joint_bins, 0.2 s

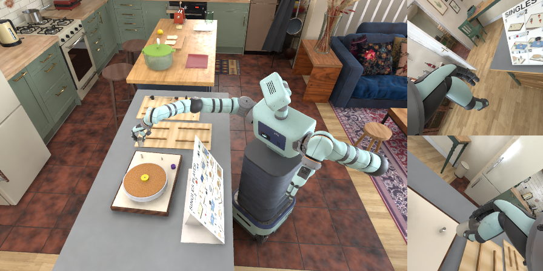R joints 102 59 -61 45 87 -106 94, 714 -450 157, 0 0 -100, 57 -82 0, 25, tips 13 20 105, 20 57 105, 5 58 105. L joints 150 94 -97 102 131 -109 83, 504 332 322, 0 0 -100, -98 -20 0, 43, tips 12 -12 104, 20 -67 105, 6 -67 105. Torso joints 144. Base. Camera 1111 508 1089, -49 -55 -68, -75 66 1

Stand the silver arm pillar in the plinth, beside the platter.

132 114 126 108 122 134 125 32 128 128 128 128 128 128 128 128 128 128 128 128 128 128 128 128 135 128 128 128 128 128 128 128 128 128 128 128 128 128
